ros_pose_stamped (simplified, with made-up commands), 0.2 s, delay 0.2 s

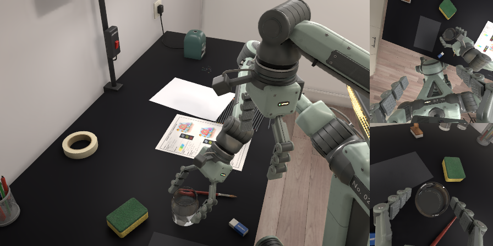R 511 -179 54, 61 20 -77, 31 -95 0, 100. L 406 -41 349, 0 0 -100, 0 -100 0, 116. Camera 643 355 764, -19 -76 -62, -97 24 1
right_pose: {position: {x: 0.5112, y: -0.1790, z: 0.0542}, orientation: {x: -0.929, y: -0.148, z: -0.336, w: 0.053}}
right_gripper: {position: 0.1000}
left_pose: {position: {x: 0.4057, y: -0.0407, z: 0.3489}, orientation: {x: 1.000, y: 0.000, z: 0.000, w: 0.000}}
left_gripper: {position: 0.1160}

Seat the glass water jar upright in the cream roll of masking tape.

right_pose: {position: {x: 0.5134, y: -0.1785, z: 0.0502}, orientation: {x: -0.928, y: -0.148, z: -0.337, w: 0.053}}
left_pose: {position: {x: 0.4055, y: -0.0406, z: 0.3490}, orientation: {x: 1.000, y: 0.000, z: 0.000, w: 0.000}}
